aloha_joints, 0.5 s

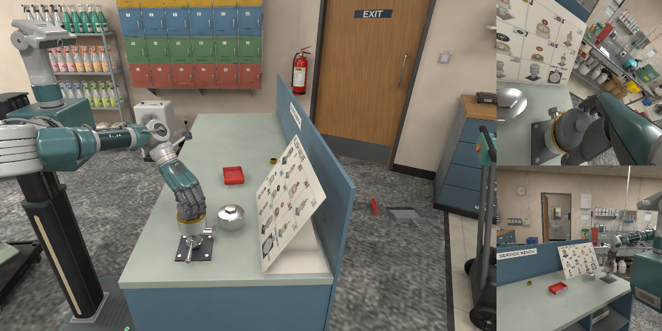R joints 122 54 -123 118 66 -84 104, 524 -237 172, 1 -1 -100, 77 -64 1, 91, tips 15 -6 124, 21 100 125, 4 99 125, -13 101 121, -27 98 105. Torso joints 692. Base. Camera 701 -906 648, -1 89 -46, 100 0 -1
[2.138, 0.939, -2.148, 2.067, 1.156, -1.460, 1.811, 0.95, 0.015, -0.006, 0.124, 0.021, 0.100, 0.125, 0.004, 0.099, 0.125, -0.013, 0.101, 0.121, -0.027, 0.098, 0.105, 0.692, 0.000, 0.000, 0.000]

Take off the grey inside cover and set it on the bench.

[2.120, 0.944, -2.137, 2.068, 1.144, -1.457, 1.818, 0.88, 0.015, -0.002, 0.124, 0.021, 0.095, 0.125, 0.004, 0.095, 0.125, -0.013, 0.096, 0.121, -0.028, 0.104, 0.103, 0.692, 0.000, 0.000, 0.000]
